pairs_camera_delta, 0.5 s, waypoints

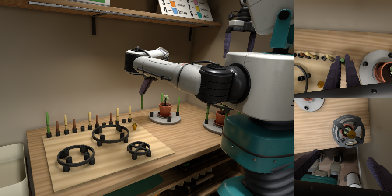R 463 -216 1002, -5 96 28, 96 -4 28, 128. L -27 -36 1150, -40 72 57, 69 -17 70, 11. Base. Camera 483, 5 -96 -28

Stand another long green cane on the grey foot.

R: position x=+0 y=+0 z=+0 rotation rx=-0.1 ry=+0.0 rz=+0.1 | L: position x=+59 y=+14 z=+63 rotation rx=+0.1 ry=+0.7 rz=+0.2 grip=-11
